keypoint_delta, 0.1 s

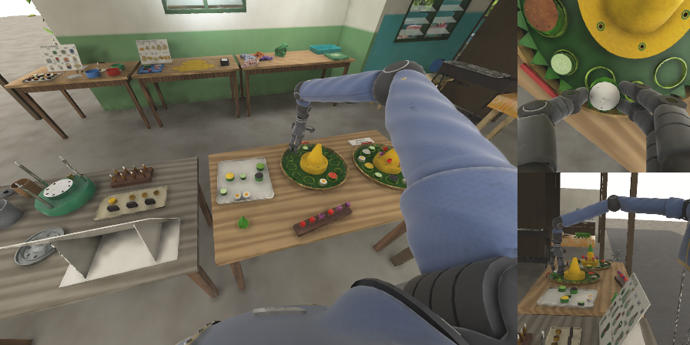R 240 698 899, 0 100 -1, -53 0 -85, 42, tips 0 -33 176, 15 31 178, -15 31 178. Base. Camera 1548, 0 72 69, 100 0 0

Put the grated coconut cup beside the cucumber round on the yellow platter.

R510510503494500487510500512t500512497i500490497m500492498 B500500500
